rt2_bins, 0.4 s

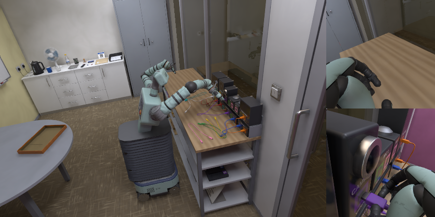R 701 -103 136, 56 2 -83, 3 -100 -1, 6, tips 15 26 91, 15 50 92, 6 38 52. L 423 482 241, 52 -5 -85, -10 -100 0, 15, tips 14 -20 91, 14 -59 92, 6 -36 62. Base. Camera 43 -1586 1013, 8 87 -49, 98 -16 -13

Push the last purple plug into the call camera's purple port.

0 130 128 128 128 128 128 255 129 132 124 130 124 123 128 128 128 128 128 128 128 128 128 208 128 128 128 128 128 128 128 128 128 128 128 128
